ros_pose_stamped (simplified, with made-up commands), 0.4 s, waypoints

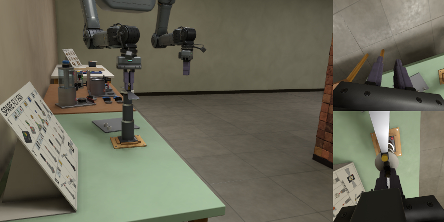R 521 -181 253, 0 0 -100, 17 98 0, 11. L 264 257 274, -1 0 -100, 74 -67 0, 27. Base. Camera 1653 -607 438, -86 46 -23, 47 88 3
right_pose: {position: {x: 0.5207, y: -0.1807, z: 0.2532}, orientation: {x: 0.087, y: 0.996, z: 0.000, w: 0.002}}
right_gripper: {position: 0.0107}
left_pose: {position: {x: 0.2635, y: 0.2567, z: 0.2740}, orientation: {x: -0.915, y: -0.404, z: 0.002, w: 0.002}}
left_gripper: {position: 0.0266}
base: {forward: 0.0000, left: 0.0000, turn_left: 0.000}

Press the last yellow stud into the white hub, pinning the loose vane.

right_pose: {position: {x: 0.5207, y: -0.1806, z: 0.2499}, orientation: {x: 0.091, y: 0.996, z: 0.000, w: 0.002}}
right_gripper: {position: 0.0000}
left_pose: {position: {x: 0.2638, y: 0.2567, z: 0.2736}, orientation: {x: -0.915, y: -0.404, z: 0.002, w: 0.002}}
